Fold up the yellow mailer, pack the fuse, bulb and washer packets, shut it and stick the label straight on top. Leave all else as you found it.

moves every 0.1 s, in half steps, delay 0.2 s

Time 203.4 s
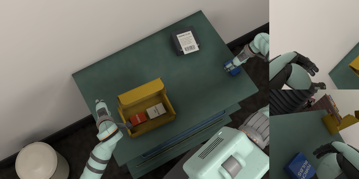C569 R601911438492599515413500450074t513496604i518583606m503583606e642842381 L452844362491595530541531414026t513480604i517441605m504441605e437843268

R497512500501498502500t500505500i500496500m500496500
R497530503501496502500
R498534501t500505500i500496500m500496500
R499532498t500504500i500496500m500495500
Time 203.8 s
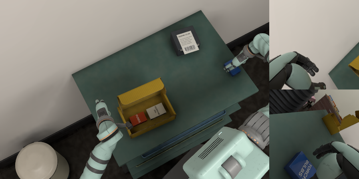C569 R601915439491598515414500449068t513499605i518579606m503580606e640845381 L452844362491595530541531414026t513480604i517441605m504441605e437843268

R500518497t500505500m500495500
R500502497i500496500m500495500
Rt500504500i500497500m500495500
Rt500504500i500496500m500495500
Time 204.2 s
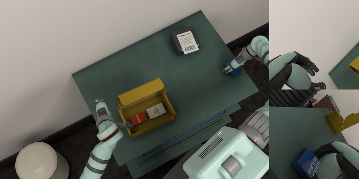C569 R601920439491598515414500449057t513505605i518575606m503574606e637848382 L452844362491595530541531414026t513480604i517441605m504441605e437843268

Rt500504500i500496500m500495500
Rt500504500i500496500m500495500
Rt500504500i500496500m500495500
Rt500504500i500496500m500495500
